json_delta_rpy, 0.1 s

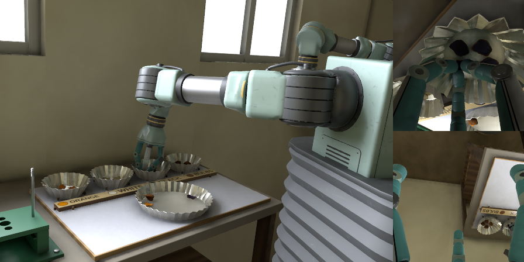R 448 -64 259, 0 0 -100, 0 100 0, 142, tips 0 -82 147, 71 41 147, -71 41 147. L 591 389 33, -4 17 -98, 19 -97 -18, 5, tips 0 12 145, 8 -5 144, -9 -6 145. Base. Camera -560 646 468, 91 -33 -24, -32 -94 9

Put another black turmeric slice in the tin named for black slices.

{"left": {"position": {"x": -4.1, "y": 0.3, "z": 9.1}, "rotation": {"roll": -0.2, "pitch": 0.0, "yaw": -0.2}, "grip": 0.13, "thumb": {"thumb_x": 0.0, "thumb_y": 1.6, "thumb_z": 0.6}, "index": {"index_x": 1.5, "index_y": -1.0, "index_z": 0.5}, "middle": {"middle_x": -2.1, "middle_y": -0.9, "middle_z": 0.4}}}
